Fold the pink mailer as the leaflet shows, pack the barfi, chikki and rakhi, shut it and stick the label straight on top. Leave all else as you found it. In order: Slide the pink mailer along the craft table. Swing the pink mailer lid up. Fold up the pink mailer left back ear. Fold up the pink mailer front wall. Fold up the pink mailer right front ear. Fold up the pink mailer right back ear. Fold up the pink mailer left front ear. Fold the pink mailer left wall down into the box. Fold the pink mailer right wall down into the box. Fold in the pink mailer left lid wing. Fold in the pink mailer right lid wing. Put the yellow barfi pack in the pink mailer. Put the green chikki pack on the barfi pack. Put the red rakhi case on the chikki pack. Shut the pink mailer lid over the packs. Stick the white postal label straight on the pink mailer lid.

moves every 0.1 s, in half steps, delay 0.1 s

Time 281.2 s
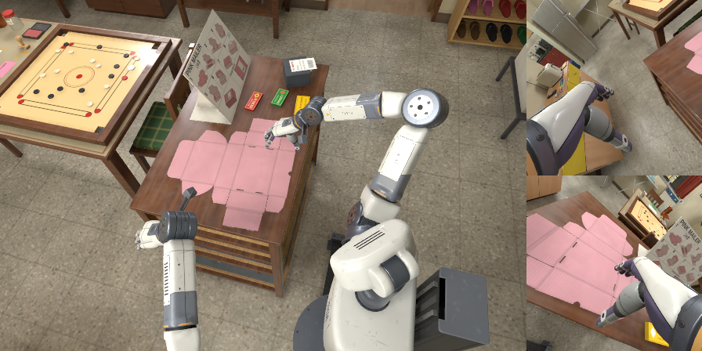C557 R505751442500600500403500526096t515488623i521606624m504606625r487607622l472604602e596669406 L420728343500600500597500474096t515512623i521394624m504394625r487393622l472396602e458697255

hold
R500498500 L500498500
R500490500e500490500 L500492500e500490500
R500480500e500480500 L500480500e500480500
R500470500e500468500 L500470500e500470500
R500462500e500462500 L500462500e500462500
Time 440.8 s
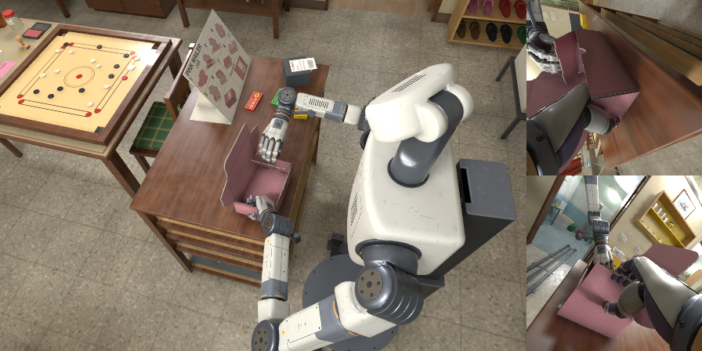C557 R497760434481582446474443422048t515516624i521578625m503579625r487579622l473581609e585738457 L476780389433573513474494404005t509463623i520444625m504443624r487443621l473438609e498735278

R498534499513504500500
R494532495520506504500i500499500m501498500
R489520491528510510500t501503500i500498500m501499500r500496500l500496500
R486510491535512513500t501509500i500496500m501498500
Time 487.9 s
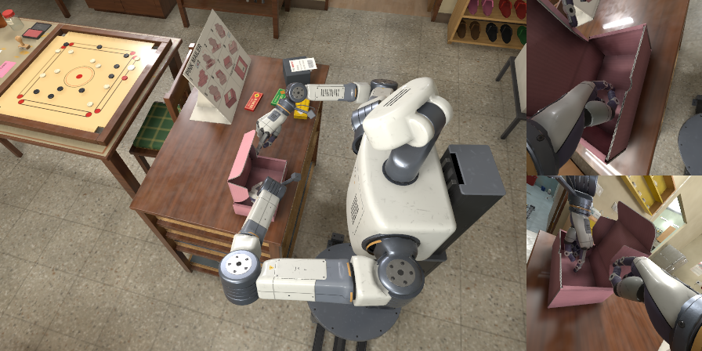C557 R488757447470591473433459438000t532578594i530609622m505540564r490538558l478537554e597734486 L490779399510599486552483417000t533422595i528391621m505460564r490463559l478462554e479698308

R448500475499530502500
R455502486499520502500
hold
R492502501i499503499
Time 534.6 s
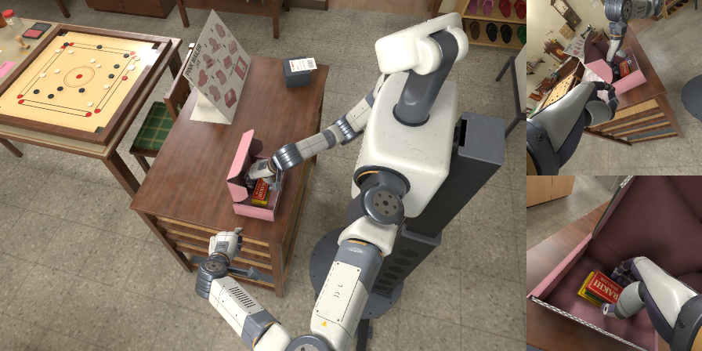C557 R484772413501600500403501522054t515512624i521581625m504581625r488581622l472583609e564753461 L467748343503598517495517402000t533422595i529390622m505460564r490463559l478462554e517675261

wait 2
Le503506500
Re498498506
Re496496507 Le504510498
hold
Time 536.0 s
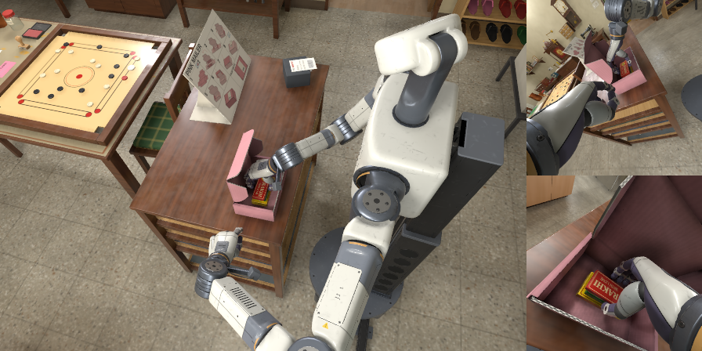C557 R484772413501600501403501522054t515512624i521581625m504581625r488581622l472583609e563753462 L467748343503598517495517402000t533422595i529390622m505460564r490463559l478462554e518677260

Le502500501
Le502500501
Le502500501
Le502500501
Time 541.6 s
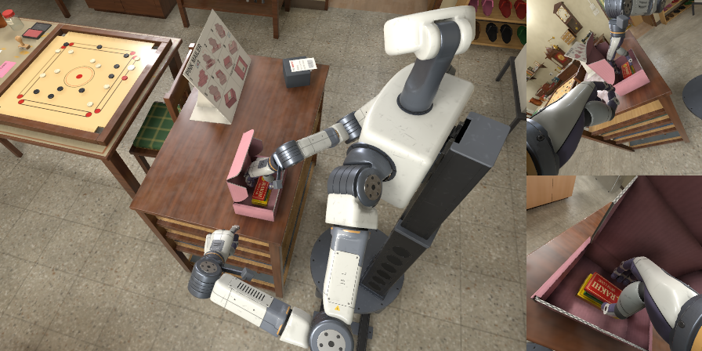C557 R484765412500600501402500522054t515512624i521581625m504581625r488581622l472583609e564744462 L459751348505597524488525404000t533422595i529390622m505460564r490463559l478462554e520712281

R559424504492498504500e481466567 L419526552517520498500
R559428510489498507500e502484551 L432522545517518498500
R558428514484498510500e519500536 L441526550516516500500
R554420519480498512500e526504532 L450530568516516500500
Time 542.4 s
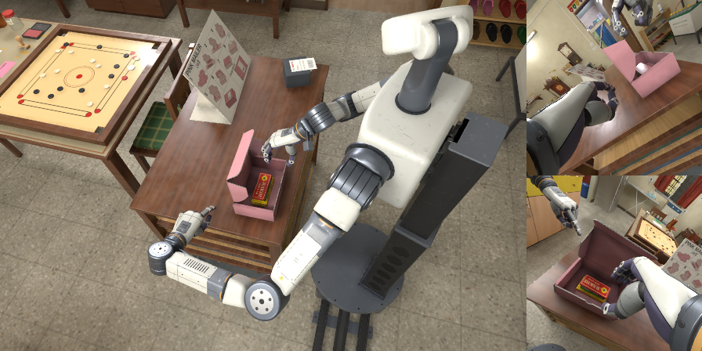C557 R501732417485597480403490521054t515512624i521581625m504581625r488581622l472583609e564736483 L439763375516591540468543415000t533422595i529390622m505460564r490463559l478462554e493723306

R448410517479496516500e460412571 L530538597502502501500
R433416515480496515500e468428546 L530538597
R423434515484498513500e474454520 L530538589500502500500
R413458514491498508500 L533534573
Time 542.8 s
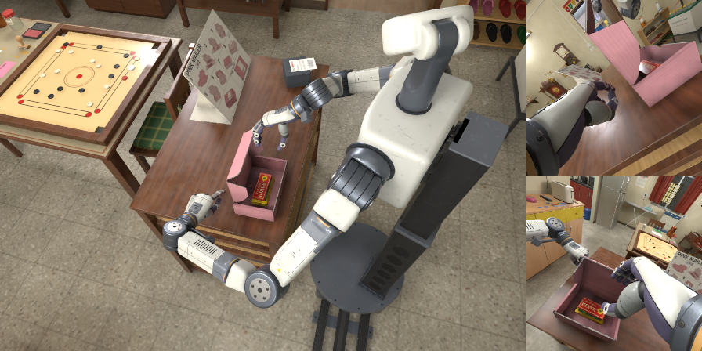C557 R490714420476591466404482520054t515512624i521581625m504581625r488581622l472583609e557721493 L444770395516590540467543416000t533422595i529390622m505460564r490463559l478462554e493730315

R406482511496500505500 L537532553
R402496510 L538532536
R417500507 L531526522
R453502503 L518514510
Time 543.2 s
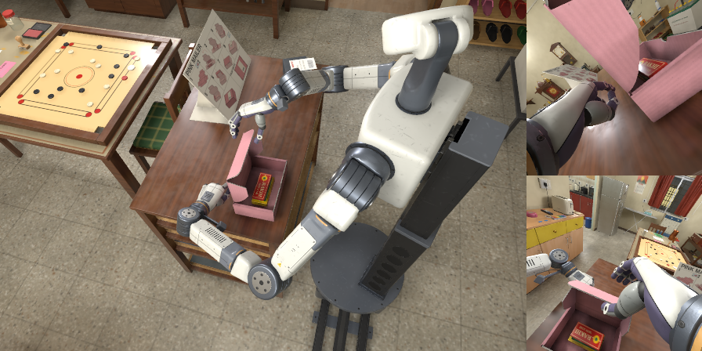C557 R471710422474589463404480520054t515512624i521581625m504581625r488581622l472583609e551717489 L451777405516591539466542416000t533422595i529390622m505460564r490463559l478462554e496734318

L507504504
R500502500
hold
hold
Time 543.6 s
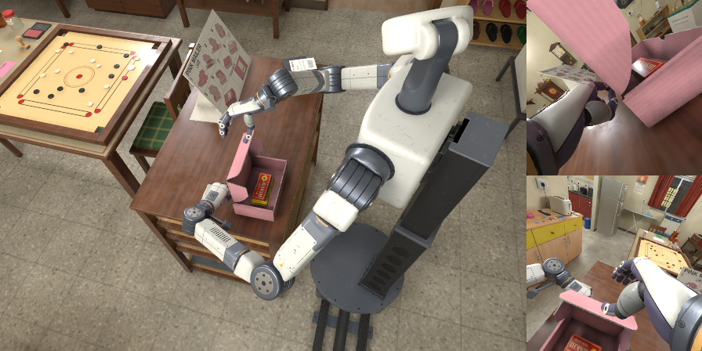C557 R468710422474589463404480520054t515512624i521581625m504581625r488581622l472583609e550717489 L453778406516591539466542416000t533422595i529390622m505460564r490463559l478462554e496735318

hold
R490516502498502496500 L510500503500504500500
R482532506498504490500 L521500506500506500500
R481542505497504485500 L519500505500506500500
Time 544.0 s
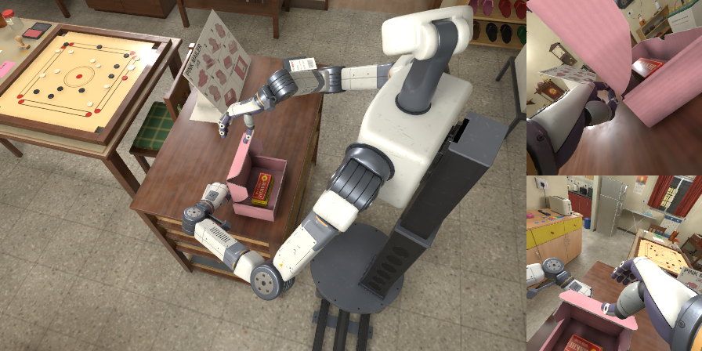C557 R467711422474589463404481521054t515512624i521581625m504581625r488581622l472583609e550717489 L453778406516591539466542416000t533422595i529390622m505460564r490463559l478462554e496735318

R487542503498504483500
R503540497500502482500
R518534494501502480500 L500500500i501499499
R529528490502500481500
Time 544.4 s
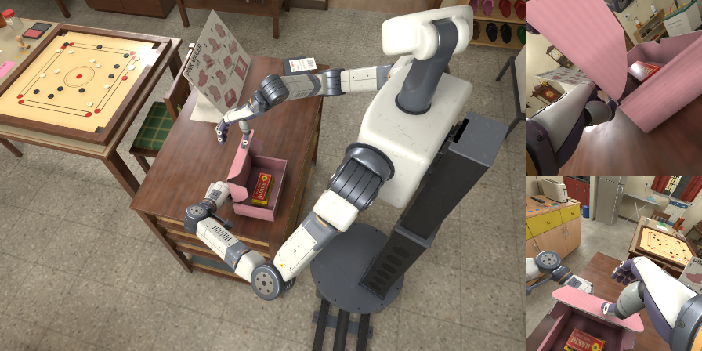C557 R466721423485592463403493523054t515512624i521581625m504581625r488581622l472583609e549719486 L456778407517591539464542417000t533422595i528390622m505460564r490463559l478462554e497735318

R534526489502500481500
R536526488504500483500t499499500
R537526486503500484500
R534528487503500484500 Li500501500
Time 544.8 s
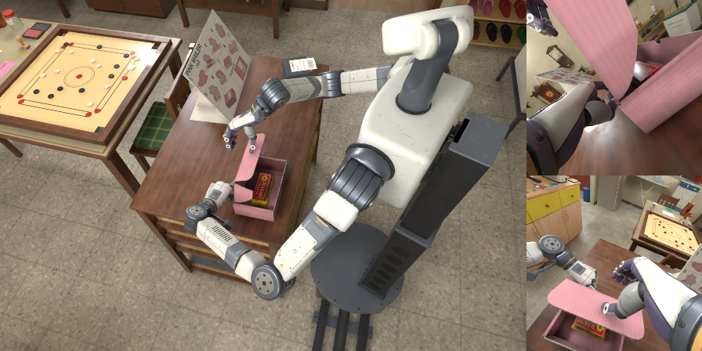C557 R473726420496593464403505524053t515513624i521581625m504581625r488581622l472583609e549720485 L456778407517591539464542417000t533422595i529390621m505460564r490463559l478462554e497735318

R533530488504500485500e501502498
R531532487506498487500
R529536487507498488500
R526538487507498488500
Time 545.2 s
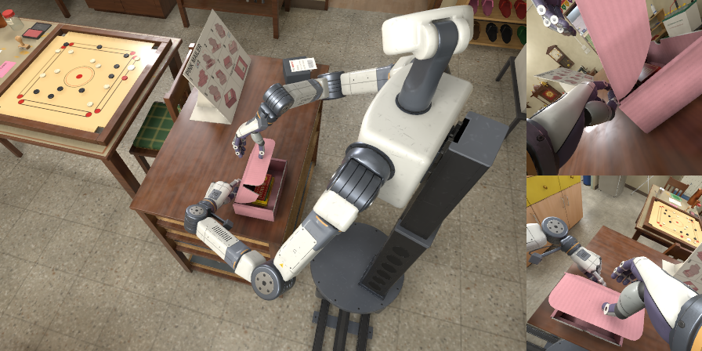C557 R480731418506594467404514523054t514512624i521581625m504581625r488581622l472583609e550721484 L456778407517591539463542417000t533422595i529391621m505460564r490463559l478462554e497735318

R523536488509500489500
R515522491505500494500t501500500
R505510497
Rt501501500
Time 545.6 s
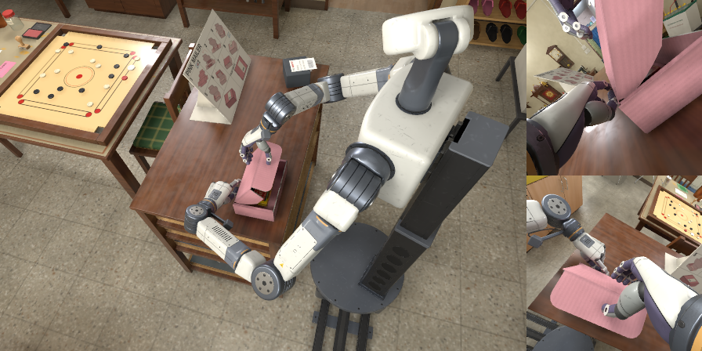C557 R484737416512595471405519524055t514511624i521581625m504581625r488581622l472583609e550722483 L456778407517591539463542417000t533422595i529391621m505460564r490463559l478462554e497735318

R500502500t501502500
hold
R504510495506500505500t501502500
R510524488516498515500t501502500
R515536481524498522500t501503500
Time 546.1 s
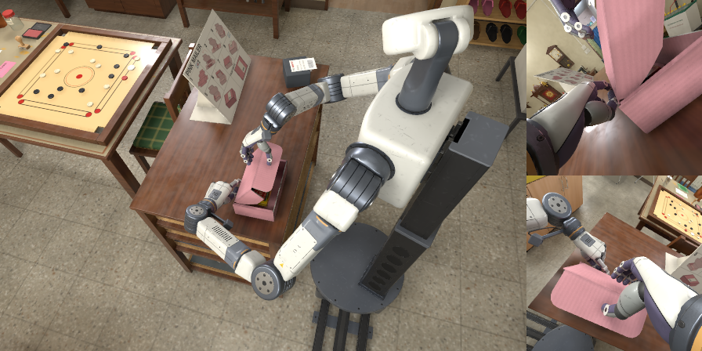C557 R484738416510596474404517524056t514511624i521581625m504581625r488581622l472583609e550723483 L456778407517591539464542417000t533422595i529391621m505460564r490463559l478462554e497735318

R519540480525498526500
R517542483527500527500t502504501 Li500501501
R516544487528500528500t503505501
R512534492522502523500t504507501 Li500499500
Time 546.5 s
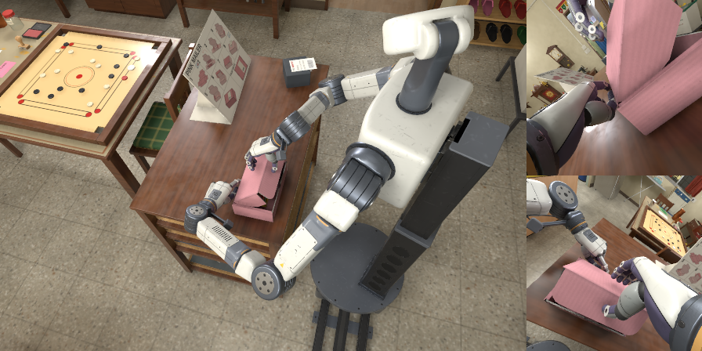C557 R488746413494599491403496524058t513508624i521581625m504581625r488581622l472583609e552725482 L456778407517591539464542417000t533422595i528392622m505460564r490463559l478462554e497735318

R505520497513500513500t504509500 Li501498500
Rt504510500
Rt504510500 Li502498499
Rt504510500 Li502498499
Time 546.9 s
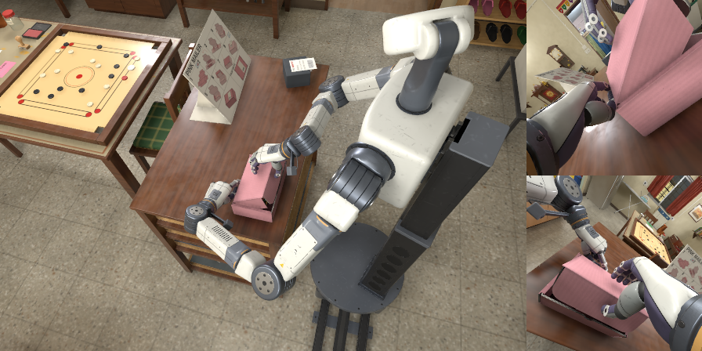C557 R489749413486599499404487523057t514509625i521581625m504581625r488581622l472583609e552726482 L456778407517591539464542417000t533422595i528391622m505460564r490463559l478462554e497735318

Rt504510500 Lt500501499
Rt503510499
Rt503510499 Li502498499
Rt503510499
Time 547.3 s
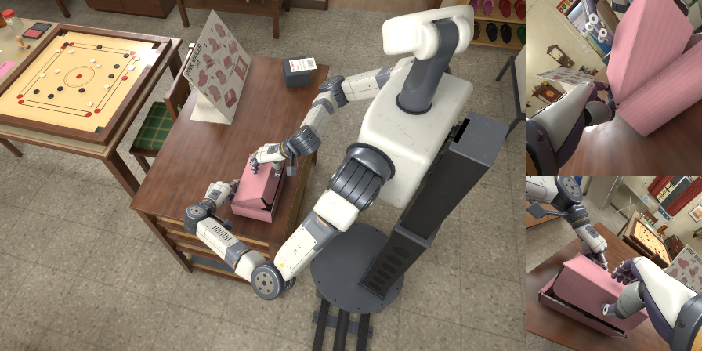C557 R489749413486599499403487523055t515512624i521581625m504581625r488581622l472583609e552726482 L455778407517591539464542417000t532422594i528391622m505460564r490463559l478462554e497735318

Li503497498
hold
hold
Rt502507500 Lt500499501i503497499
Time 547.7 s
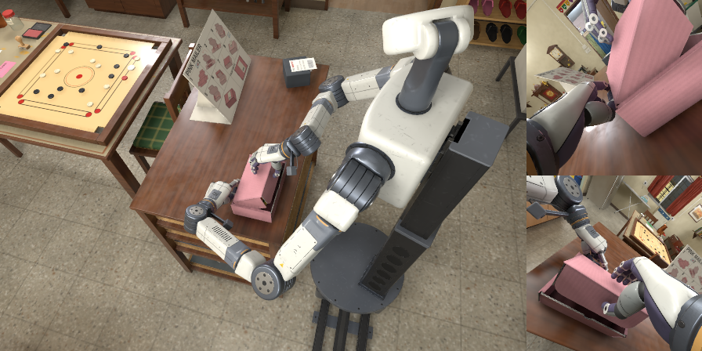C557 R489749413486599499403487523053t516513624i521581625m504581625r488581622l472583609e552726482 L455778407517591539464542417000t532422594i528391621m505460564r490463559l478462554e497735318

Li503498499
R496506499502502504500
R498516499506502505500t502506500 Li503497499
R501526498509502508500e500502497
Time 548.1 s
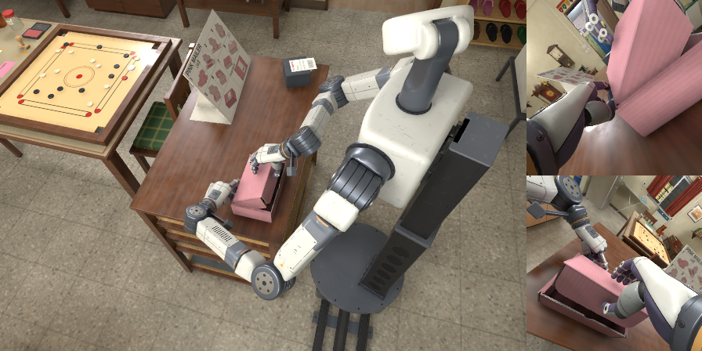C557 R489750413485599501404485523053t515513624i521581625m504581625r488581622l472583609e553726481 L455778407517591539464542417000t532422595i528391621m505460564r490463559l478462554e497735318

R503532497509502508500 Lt501500500i504497499
R504532498506502508500t502506500
R508532496504500508500
R508524499 Lt500501500
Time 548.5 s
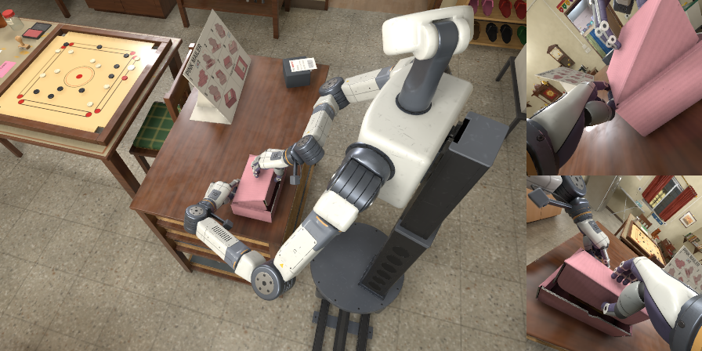C557 R491756412481598505405480523053t516513624i521581625m504581625r488581622l472583609e554728481 L455778407517591539464542417000t533422595i529390621m505460564r490463559l478462554e497735318

R506514499
Rm500499500
Rt500506500
Rm500498500
R499506502
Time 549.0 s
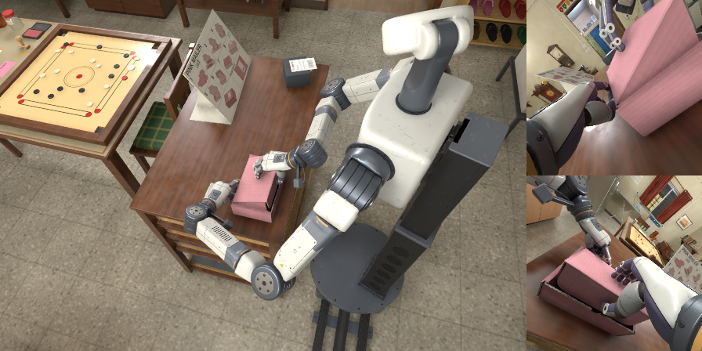C557 R491757412479598505405478522056t516512625i521582625m504583625r488581622l472583609e555729481 L455778407517591539464542417000t533422594i529390621m505460564r490463559l478462554e497735318

R506512499500502503500t499507500
R514520499502502504500t499507499m500497500
R521522496500500497500
R521518496497500485500t500505499i500498500m500498500r500496500l501496500
